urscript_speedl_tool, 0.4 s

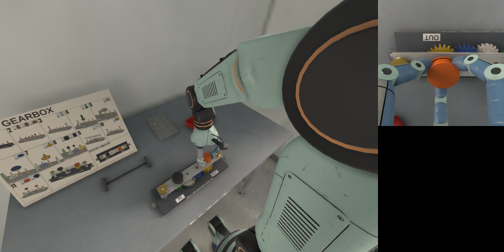R 66 473 318, 12 98 -17, -99 10 -11, 30, tips 0 -21 145, 22 12 145, -19 11 145. Base. Camera 569, 0 69 72, 100 0 0

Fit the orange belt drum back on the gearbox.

speedl(in_tool([-0.007, 0.002, 0.017, 0.00, 0.00, 0.00]), a=5)
rq_move(227)
set_thumb([0.000, 0.000, 0.000])
set_index([-0.003, -0.003, -0.002])
set_middle([0.001, 0.004, 0.000])
set_base([0.000, 0.000, 0.000])
